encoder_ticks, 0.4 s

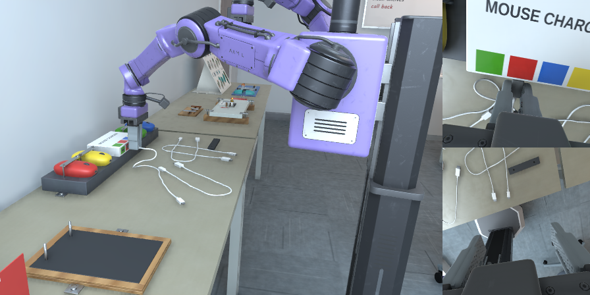R joints 151 61 65 120 -5 -129 103, 354 -232 351, 0 0 -100, 0 -100 0, 94. L joints 109 -16 26 48 -2 -74 63, 604 -6 58, 1 0 -100, 15 -99 0, 15. Torso joints 664. Base. Camera 22 977 413, 29 -91 -30, -95 -31 4
3771,2747,2788,3412,1993,581,3217,94,3288,1870,2340,2599,2028,1211,2763,15,664,0,0,2048

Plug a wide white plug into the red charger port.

3765,2743,2788,3406,1989,584,3212,94,3250,1863,2335,2528,2033,1179,2758,0,664,0,0,2048
